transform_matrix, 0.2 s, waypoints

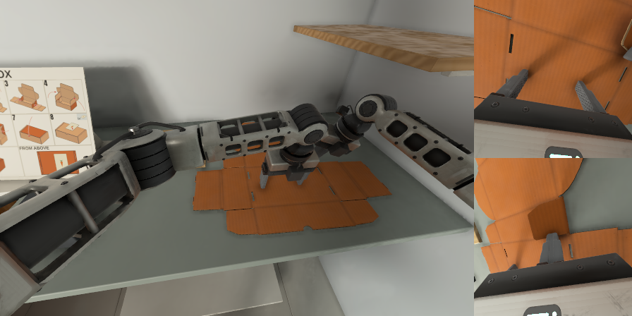R 581 -176 30, 23 40 -89, 18 -91 -36, 0. L 482 -80 16, 21 5 -98, 23 -97 0, 94. Base. Head 6 40. Camera 123 9 393, 76 7 -64, 10 -100 0
right matrix: 0.956 0.183 0.231 0.581 0.078 -0.914 0.399 -0.176 0.284 -0.363 -0.887 0.030; gripper: 0.000
left matrix: 0.951 0.225 0.211 0.482 0.220 -0.974 0.049 -0.080 0.217 0.000 -0.976 0.016; gripper: 0.094
base: 0.000 0.000 0.000
head: 0.098 0.698

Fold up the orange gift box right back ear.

right matrix: 0.928 0.186 0.324 0.547 0.063 -0.933 0.355 -0.214 0.368 -0.309 -0.877 0.040
left matrix: 0.953 0.223 0.206 0.482 0.218 -0.975 0.048 -0.080 0.212 -0.001 -0.977 0.005; gripper: 0.095
